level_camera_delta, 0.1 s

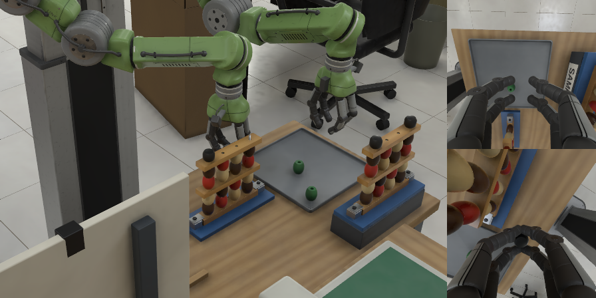R 33 923 1347, 1 100 0, -94 1 33, 0, tips 19 -5 146, 18 4 146, -18 4 145, -18 -6 145. L 276 879 1401, 0 100 0, 68 0 -74, 22, tips 19 19 147, 18 -19 146, -18 -19 147, -18 19 146. Base. Camera 1019, 1 57 82, 100 -3 0

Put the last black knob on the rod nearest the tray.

R504477492499463500500t500524486i500465476m500466477r500532478 L500500500500500500499t500499500i500501500m500500500r500499500 B500500500
